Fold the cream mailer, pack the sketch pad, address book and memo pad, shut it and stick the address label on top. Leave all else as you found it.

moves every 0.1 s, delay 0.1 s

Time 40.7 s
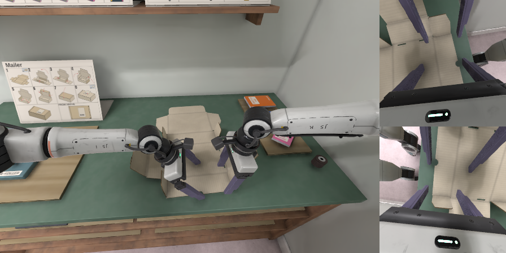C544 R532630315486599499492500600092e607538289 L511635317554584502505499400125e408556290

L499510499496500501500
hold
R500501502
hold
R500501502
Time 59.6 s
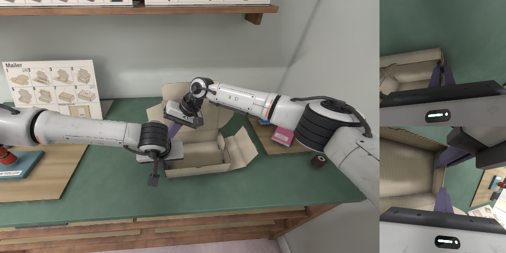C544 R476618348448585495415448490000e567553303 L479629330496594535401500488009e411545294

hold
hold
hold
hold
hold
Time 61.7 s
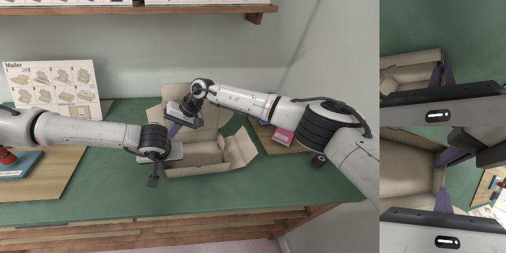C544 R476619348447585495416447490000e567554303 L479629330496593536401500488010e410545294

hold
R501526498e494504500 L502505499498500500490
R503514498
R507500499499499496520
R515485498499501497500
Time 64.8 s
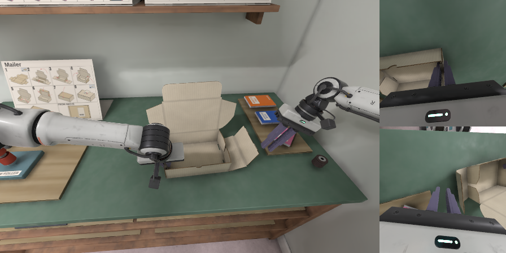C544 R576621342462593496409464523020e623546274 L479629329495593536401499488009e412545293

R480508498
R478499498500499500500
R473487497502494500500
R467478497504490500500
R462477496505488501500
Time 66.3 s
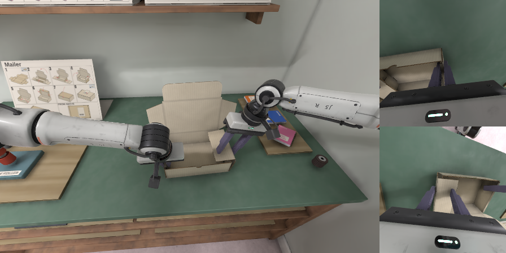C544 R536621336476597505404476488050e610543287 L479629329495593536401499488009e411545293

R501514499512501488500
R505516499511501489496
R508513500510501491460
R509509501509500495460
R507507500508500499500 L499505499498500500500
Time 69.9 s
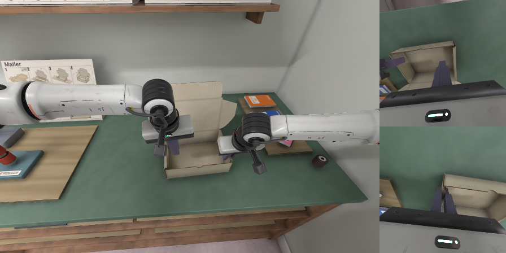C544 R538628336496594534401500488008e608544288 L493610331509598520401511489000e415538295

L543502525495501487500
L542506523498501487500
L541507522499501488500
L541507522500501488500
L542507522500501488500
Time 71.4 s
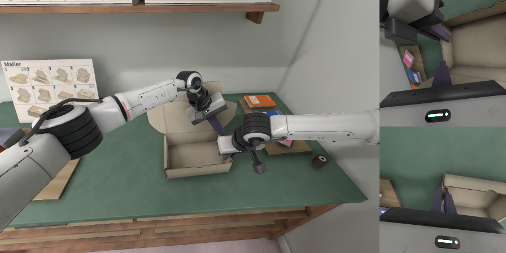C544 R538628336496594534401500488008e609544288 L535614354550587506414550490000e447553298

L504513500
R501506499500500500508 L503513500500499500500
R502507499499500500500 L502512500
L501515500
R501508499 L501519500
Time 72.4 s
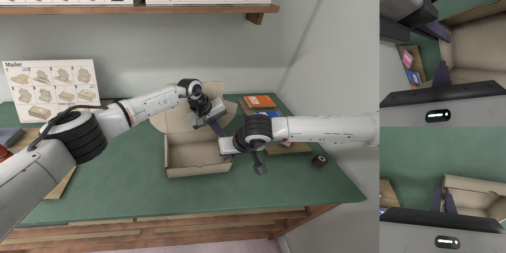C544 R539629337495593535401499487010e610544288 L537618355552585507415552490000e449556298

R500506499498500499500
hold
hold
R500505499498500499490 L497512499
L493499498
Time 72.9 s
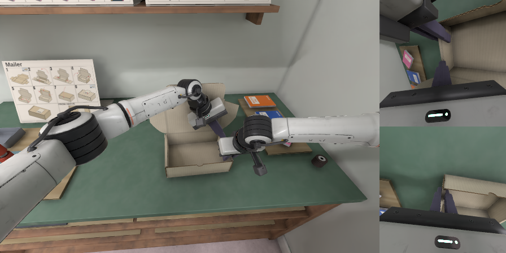C544 R539629337495593536401500488010e610545288 L537618355552585507416553490000e449556298

L487484495498498503500
R501503499 L479471492498495503500
R494497499 L468472485495491504500
R485491498 L459481478492486505500
R470490498 L455485475491484506500
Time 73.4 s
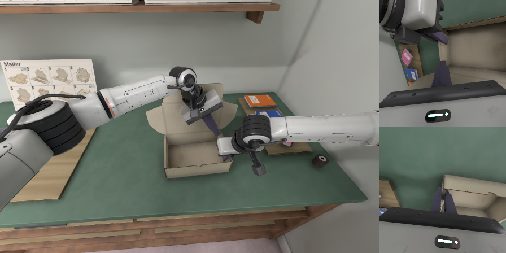C544 R537629335496594534401500488009e608544288 L527609350547588507414547481000e436550298

R459495496 L453486474491484507540
R455499495 L452486476491484507500
R455500496500499501500 L451485479491483506500
R454499496 L450484482491480506500
R454500495 L448483485491478506500
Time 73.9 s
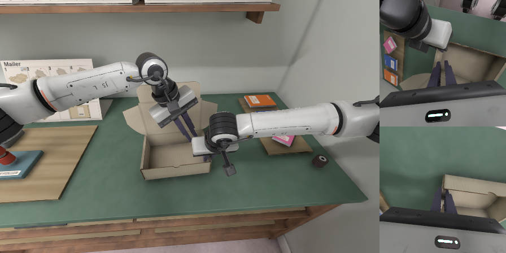C544 R516626333497594534401501487009e590545298 L501601337535594506421533448023e414542294

R454500494501499501500 L447483488492477505500e468482483
R455500495 L447483490492476505500
R459500496 L446483490492476506500
R465501497 L447483490493477506500
R478506498 L452485491493479505500
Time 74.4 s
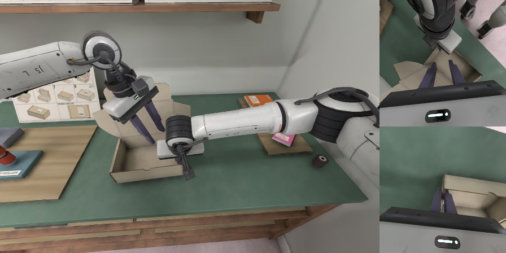C544 R492626330496594534401501487009e568547303 L473591331523597505450516415040e396534284

R490511499 L459487492494482505500
R497508500 L469490494496486504500
L479493495497491503500
L489497498498495502500
hold
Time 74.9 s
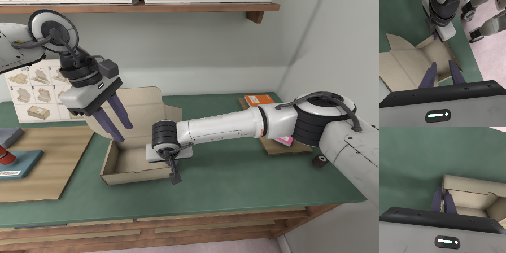C544 R485629330495594535401500487009e562549303 L453585327514599502477506403040e387530276

hold
L500500500
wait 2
L499500500
L499500499
hold
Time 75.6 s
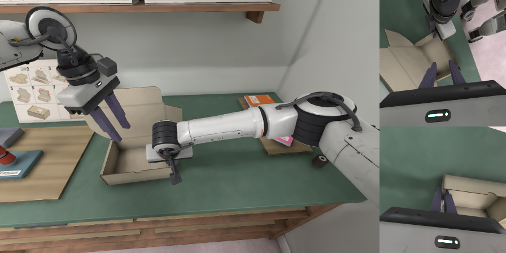C544 R485629330495594535401500487009e562549303 L452584326513599502478505403040e387530276

hold
hold
R500502500499500500517
hold
hold
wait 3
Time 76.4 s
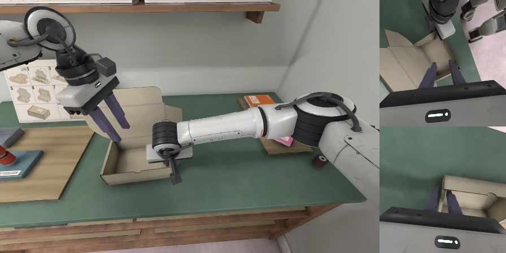C544 R485629330495594534401500487026e562549303 L452584326513599502478505403040e387530276

R500492497
R501479492
R504468488
R508461485
R520466485498505500500
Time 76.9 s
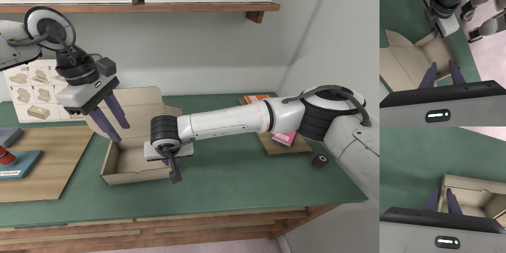C544 R486621327495594534401500486026e564545303 L452584326513599502478505403040e387530276

R537480486494513501500
R550491488492518502500
R554495489492519502500
R554497489492519502500
R554498489492519501500
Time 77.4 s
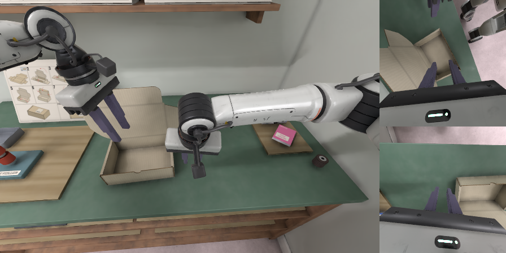C544 R503610320498596527400496506026e582540301 L452584326513599502478505403040e387530276

R554498489492519501500
R554497489492519502500
R554497489492519502500
R553497489492518501500
R550497490493517501500e538497468
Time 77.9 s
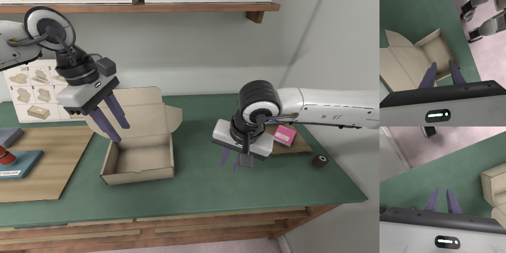C544 R536608313501599512411496544026e608540288 L452584326514599502478505403040e387530276

R546498491494516501500e532497469
R537498492495513501500e524499474
R526498494496509501500e516500481
R515499497497506500500e508500490
R506500499e502500498
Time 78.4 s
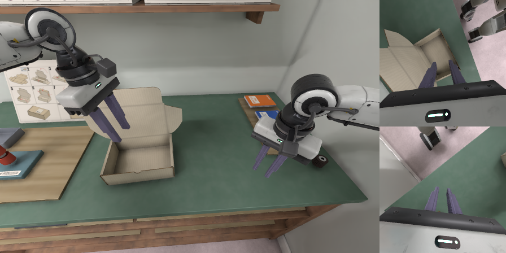C544 R558607309500600501425499567026e624540272 L452585326513599502478505403040e387530276

R501500500e500500500
Re500500501
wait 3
R499500499
hold
hold
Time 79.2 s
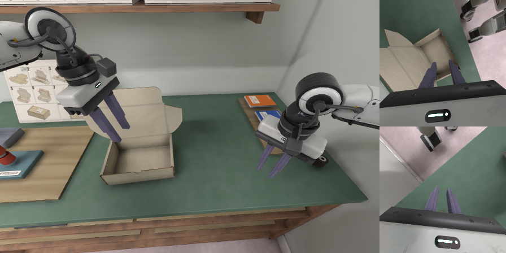C544 R559607308500600500427500568026e625540272 L452584326513599502478505403040e387530276

hold
B500500501
B500500506
B500500512
B500500519
B501500525
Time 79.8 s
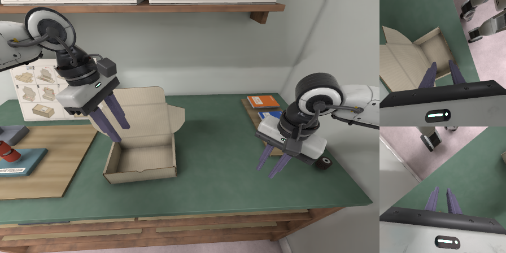C544 R559607308500600500427500568026e625540272 L452584326513599502478505403040e387530276

L499500500 B501500531
R499500501 L499500500 B501500536
B501500542
B501500548
B501500553
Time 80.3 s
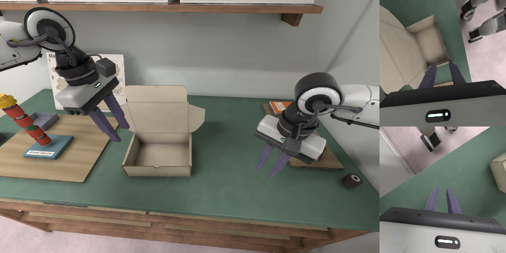C544 R559607308500600500427500568026e626540270 L451584326513599502478505403040e388530278

B501500558
B501500562
L499500500 B501500566
B501500570
B502500573
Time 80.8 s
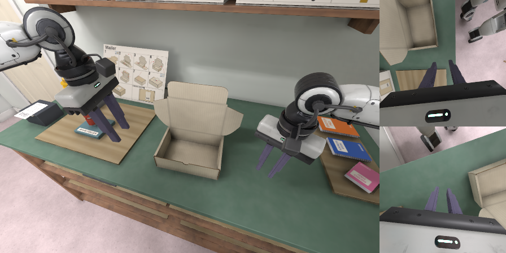C544 R559607308500600500427500568026e626540269 L451584326513599502478505403040e388530279

B502500576
B502500579
R499500500 L500500499 B502500581
B502501582
B501501583
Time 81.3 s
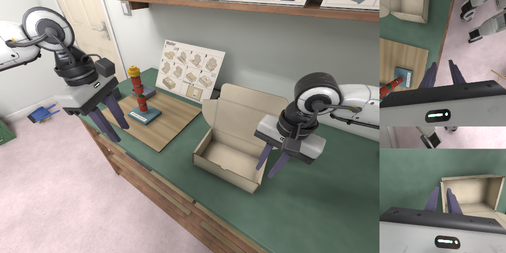C544 R559607308500600500427500568026e626540268 L451584326513599502478505403040e389530279

B501500583
B502500583
B502500583
B502500582
R500499500 B501500581
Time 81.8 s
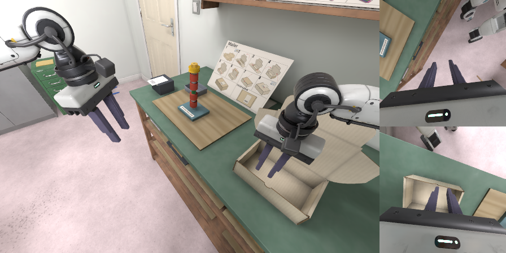C544 R559607308500600500427500568026e624540272 L451584326514599502478505403040e386530275

B501500579
B502500576
B502500573
B501500570
B501500567
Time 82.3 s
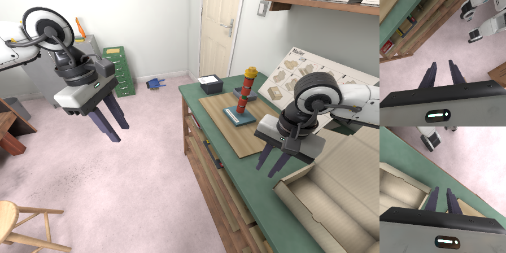C544 R559607308500600500427500568026e624540272 L451584326514599502478505403040e387530275

B501500563
B501500558
B501500553
B501500548
B501500543
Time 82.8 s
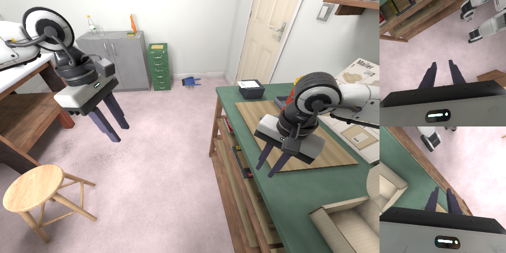C544 R559607308500600500427500568026e625540270 L451584326514599502478505403040e388530278

R501500500 L501500501 B501500537
B501500531
B501500525
B501500519
R500500499 B500500513
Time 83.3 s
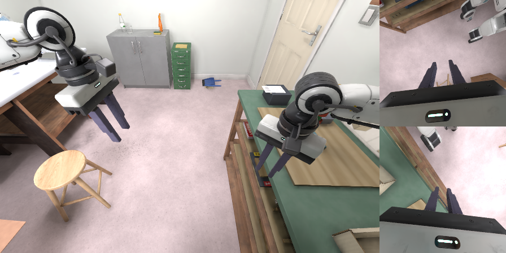C544 R559607308500600500427500568026e625540271 L452584326514599502478505403040e387530277

R501500499 L501500500 B500500506
B496500501
B488500500
B475500500
B463500500
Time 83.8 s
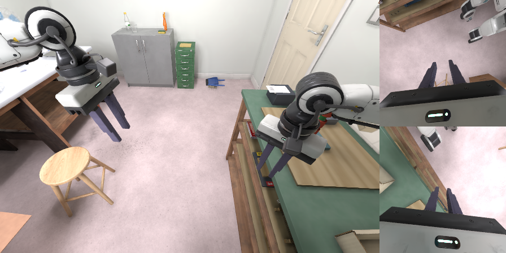C544 R559607308500600500427500568026e625539272 L452585326513599501478504403040e387530277

B453500500
R500500499 B446500501
B440500501
B437500500
B437500500
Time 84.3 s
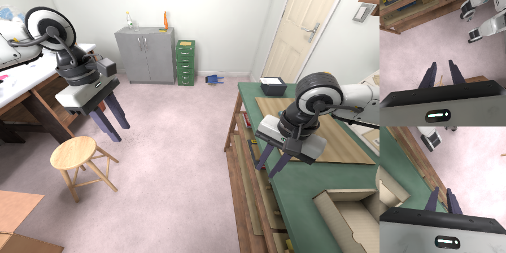C544 R559607308500600500427500568026e625540275 L452584326513599502478505403040e387530279

B439500500
B443500500
B449500500
B458500500
B469500500
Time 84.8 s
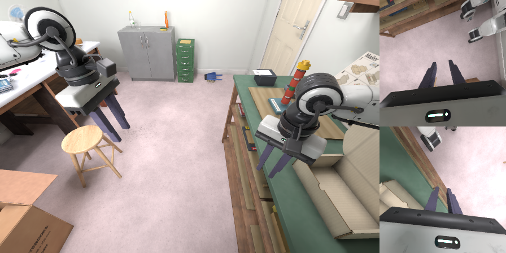C544 R559607308500600500427500568026e625540274 L452584326513599502478505403040e387530279

B481500500
hold
B500500491
B501500474
R501500500 B500500457
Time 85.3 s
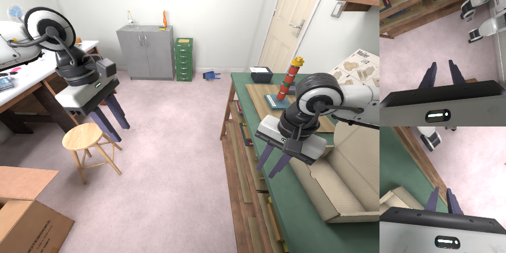C544 R559607308500600500427500568026e624540273 L452584326514599502478505403040e387530274

L502499499 B499500445
R501500499 B499500438
L501500501 B499500437
B500500442
R500500500 B500500452
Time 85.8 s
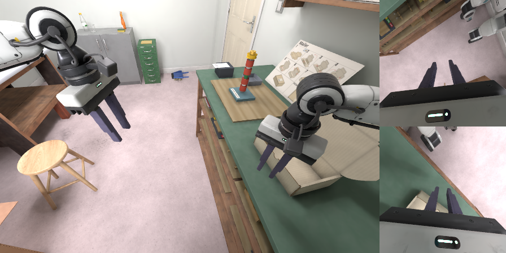C544 R559607308500600500427500568026e625540271 L452584326513599502478505403040e387530276

L499500500 B500500467
R499500500 B500500485
R498500501 L498500499
hold
R500500500
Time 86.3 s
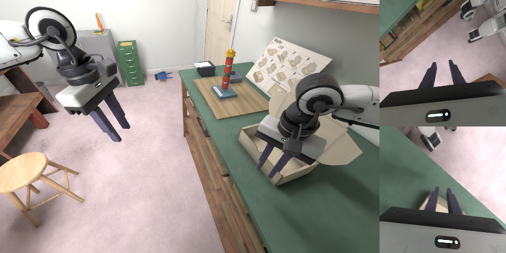C544 R559607308500600500427500568026e625540271 L452584326513599502478505403040e387530276

hold
hold
hold
R509501493500504499540
R519501486500509498540
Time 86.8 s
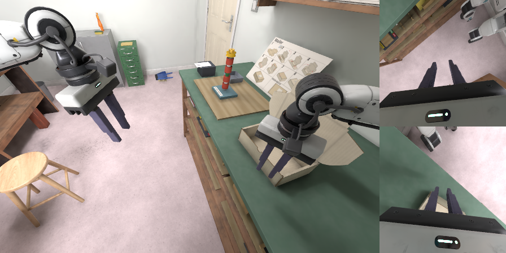C544 R560607308500600500428500569026e625540272 L452584326513599502478505403040e387530276

R529502478499513497540
R537502472499517496540
R544503467499520496540
R548503464498522495540
R549503462498523495540
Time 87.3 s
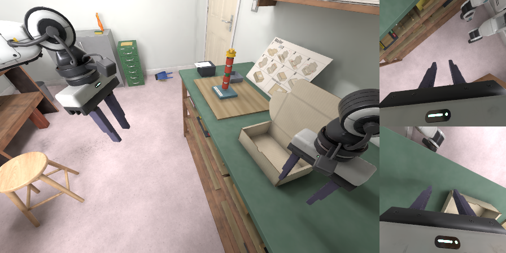C544 R579608293506600498452505588080e635540254 L452584326514599502478505403040e387530276

R549503462498523495536
R549502463498523495500
R548502463498522494500
R548503462498522494500e496499442
R548503462498523495500e491499444
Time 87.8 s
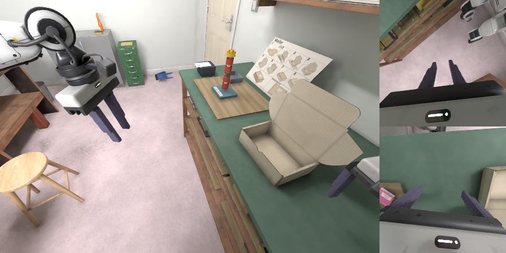C544 R606610272513599491494510599127e640539220 L452584326514599502478505403040e387530276

R548503463498523495500e488499447
R549503463498522494500e485497454
R548503462498522494500e484497459
R548502462499523494500e482496464
R548502462499523494500e483495470
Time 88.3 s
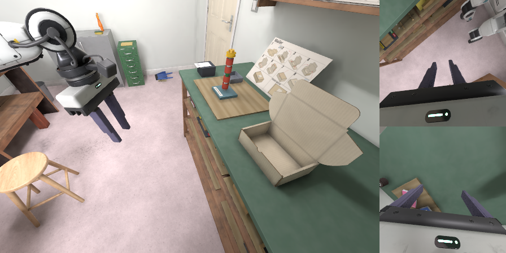C544 R632612251516597482538511592127e632539192 L452585326514599502478505403040e387531276

R548502463498522495500e486497476
R547502463498522495500e489498483
R547503463498522494500e492497489
R547503463499522494500e494500492
R548502463499522494500e497502496
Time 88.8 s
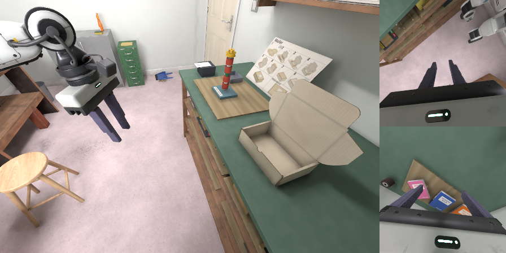C544 R658613231515595472574508567127e625536180 L452584326513599502478505403040e387530276

R548503463499523494500e500500500
R547504465498522494500e505501507
R548504473498520495500e510503514
R549505482499516496500e515505522
R547507493500509497500e518506528
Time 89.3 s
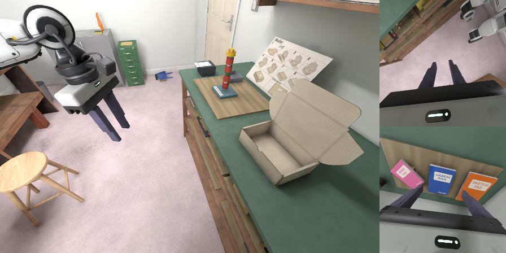C544 R685614212509593465595502531127e626537181 L452584326513599502478505403040e387530276

R545509503e519506533
R543509510e518508540
R541509513
R534508513
R525505511
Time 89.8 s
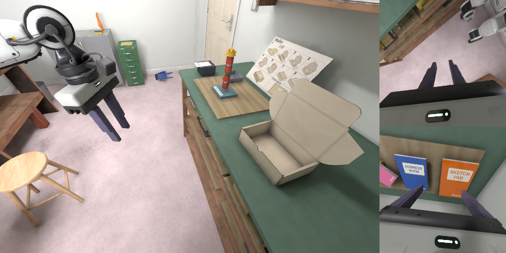C544 R706618213508593464597501525127e636541201 L452584326513599502478505403040e387530276

R514502507
hold
hold
hold
hold
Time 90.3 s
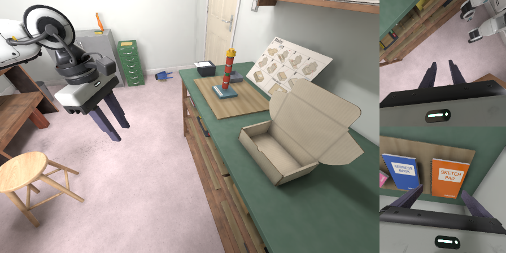C544 R713620215510593464597500526127e638542211 L452584326513599502478505403040e387530276

hold
R503510503500499500500
R506519506
R506521506500499500500
R503517502
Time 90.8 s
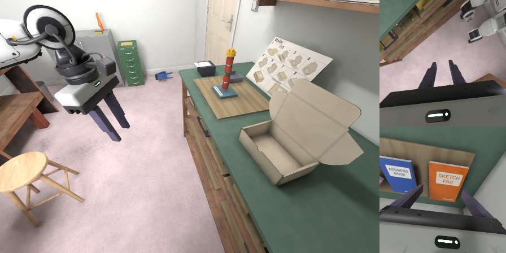C544 R714625217510593464596500527127e639543215 L452584326513599502478505403040e387530276

R501510500
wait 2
R500500500500500500460
R500500500500500500460
R500500500500500500460
hold
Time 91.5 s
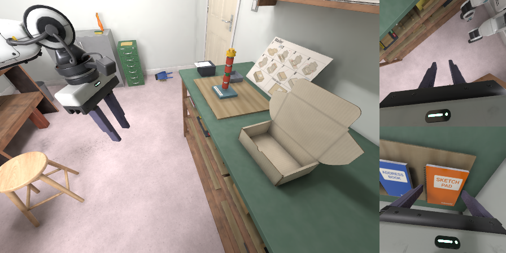C544 R715629217510593464596500528127e639544219 L452584326513599502478505403040e387530276

R500500500500500500463
hold
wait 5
R498487500
R495475500
R484475501
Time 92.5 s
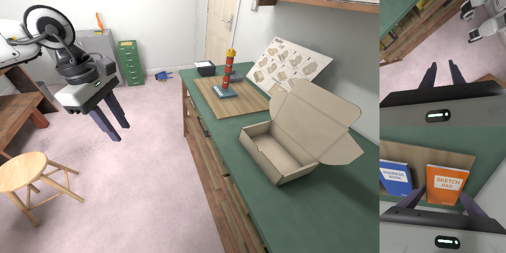C544 R714627217510593464596500528111e639544217 L452584326513599502478505403040e387530276

R472482503e491495459
R463485505
R452486508
R445488512e486493466
R444491519500500501500e489499476
